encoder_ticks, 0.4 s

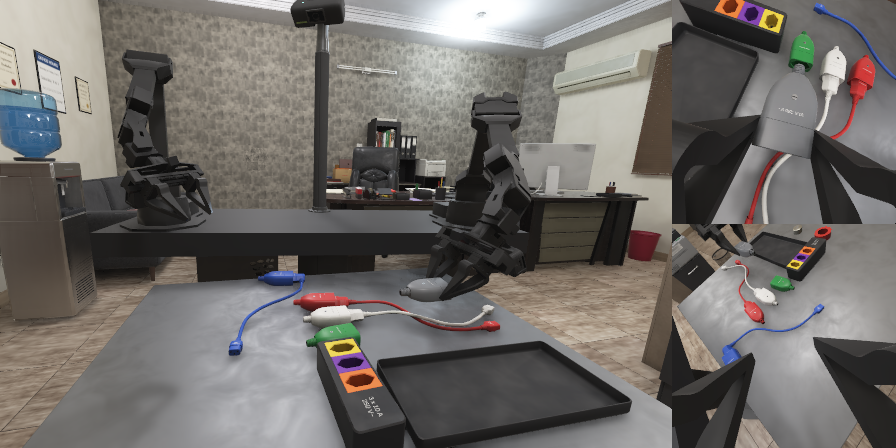R joints 13 -3 133 65 37 85, 388 -282 194, 31 63 -71, 86 -50 -7, 56. L joints 23 42 82 46 47 94, 528 151 89, 6 -60 -80, -99 -17 5, 44. Camera 994 -90 296, -97 13 -20, 12 99 3
2191,2012,3567,2786,2472,3012,56,2314,2522,2975,2576,2581,3117,44

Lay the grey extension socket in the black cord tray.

2191,2012,3567,2786,2472,3012,56,2220,2610,2799,2532,2672,3116,34
